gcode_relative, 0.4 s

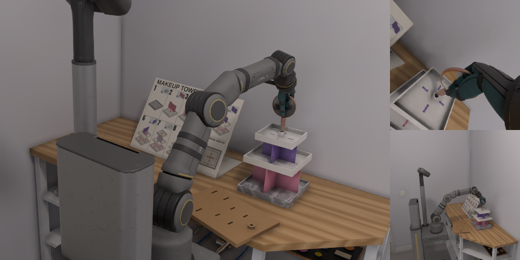R 613 -44 282, 5 0 -100, 100 3 5, 4, tips 12 28 105, 18 45 105, 4 45 105. Base. Camera -726 -580 736, 78 51 -36, 57 -82 6

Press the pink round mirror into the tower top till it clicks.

G91 G1 X-0.2 Y0.7 Z-5.4 A0.0 B0.0 C0.0 S0.0
M100 (thumb) 0.1 0.7 -0.2
M100 (index) 0.2 -1.1 -0.3
